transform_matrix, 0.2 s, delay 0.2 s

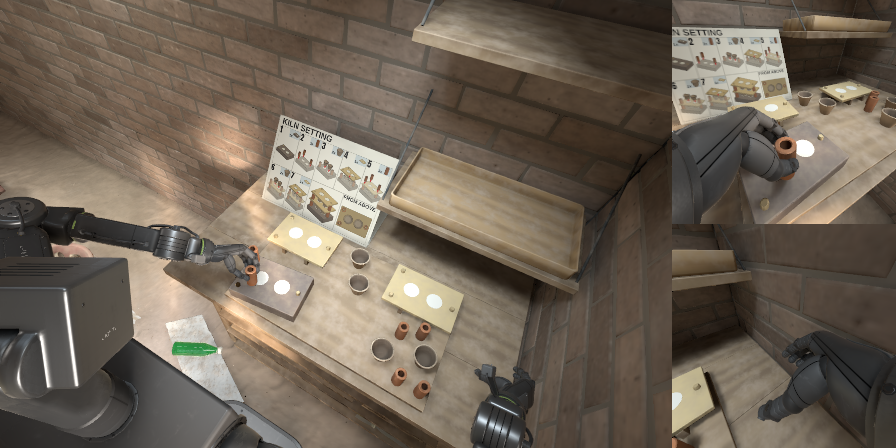R 469 -498 166, 56 32 -76, 50 -86 0, 70, tips 13 -2 104, 18 81 106, 3 81 105, -10 81 102, -23 79 90. L 412 113 131, -7 -65 -76, -99 13 -1, 20, tips 13 -25 104, 18 -57 105, 3 -58 105, -10 -53 102, -23 -54 92. Base. Camera 98 -270 897, 58 28 -77, 49 -87 5
right matrix: 0.660 0.504 0.557 0.469 0.386 -0.864 0.324 -0.498 0.645 0.002 -0.764 0.166; gripper: 0.070; thumb: 0.013 -0.002 0.104; index: 0.018 0.081 0.106; middle: 0.003 0.081 0.105; ring: -0.010 0.081 0.102; little: -0.023 0.079 0.090
left matrix: -0.107 -0.992 -0.075 0.412 -0.748 0.129 -0.651 0.113 0.655 -0.014 -0.756 0.131; gripper: 0.020; thumb: 0.013 -0.025 0.104; index: 0.018 -0.057 0.105; middle: 0.003 -0.058 0.105; ring: -0.010 -0.053 0.102; little: -0.023 -0.054 0.092
base: 0.000 0.000 0.000

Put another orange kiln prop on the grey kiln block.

right matrix: 0.661 0.503 0.557 0.469 0.386 -0.864 0.324 -0.498 0.644 0.001 -0.765 0.166; index: 0.018 0.081 0.105; middle: 0.003 0.080 0.105; ring: -0.010 0.082 0.102; little: -0.024 0.081 0.089
left matrix: -0.126 -0.988 -0.092 0.399 -0.746 0.155 -0.648 0.159 0.654 -0.013 -0.756 0.116; gripper: 0.005; thumb: 0.014 -0.036 0.101; index: 0.017 -0.052 0.104; middle: 0.003 -0.053 0.103; ring: -0.010 -0.052 0.102
